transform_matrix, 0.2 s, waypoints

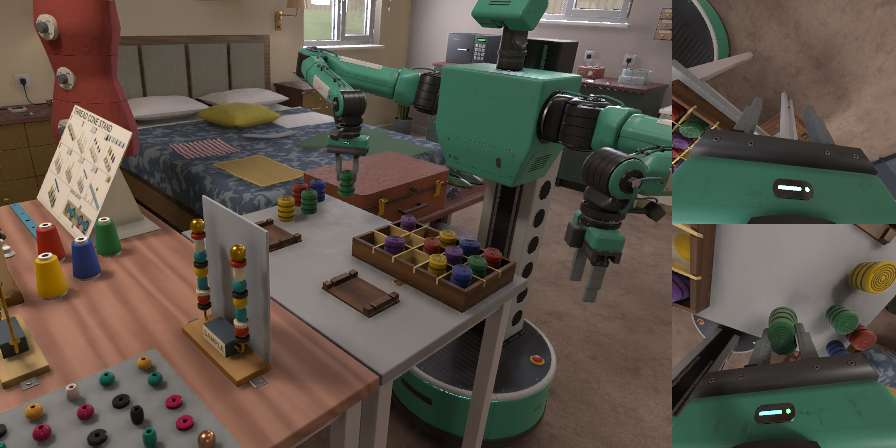R 440 -218 142, 0 0 -100, 61 -79 0, 34. L 486 495 150, 0 0 -100, 72 69 0, 63. Base. Camera 1320 802 591, -58 -70 -41, -78 63 4
right matrix: 0.793 0.610 -0.005 0.440 0.610 -0.793 -0.001 -0.218 -0.004 -0.002 -1.000 0.142; gripper: 0.034
left matrix: -0.695 0.719 0.001 0.486 0.719 0.695 0.000 0.495 -0.001 0.001 -1.000 0.150; gripper: 0.063
base: 0.000 0.000 0.000

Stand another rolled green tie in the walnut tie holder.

right matrix: 0.771 0.637 -0.002 0.452 0.637 -0.771 0.001 -0.163 -0.001 -0.002 -1.000 0.141
left matrix: -0.695 0.719 0.001 0.486 0.719 0.695 -0.001 0.496 -0.001 0.000 -1.000 0.150
